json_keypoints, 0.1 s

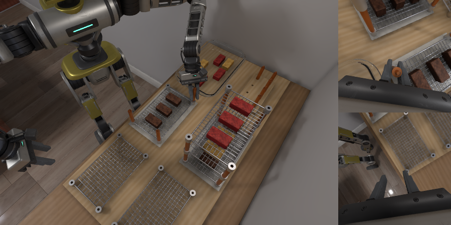R 428 -301 205, 1 34 -94, 100 -4 0, 42. L 446 287 85, 46 -19 -87, -37 -93 0, 15. Base. Camera 840 -101 828, -44 28 -85, 56 83 -1
{"right": {"points": [426.4, -341.9, 318.1, 396.4, -300.0, 205.3, 458.7, -302.3, 205.1]}, "left": {"points": [390.0, 309.7, 188.4, 439.3, 271.0, 84.5, 452.3, 303.2, 84.5]}, "base": [0.0, 0.0, 0.000]}

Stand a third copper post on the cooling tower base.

{"right": {"points": [426.6, -341.8, 317.8, 396.5, -299.9, 205.1, 458.9, -302.1, 204.9]}, "left": {"points": [390.2, 309.7, 183.3, 442.1, 277.9, 79.4, 449.6, 296.5, 79.4]}}
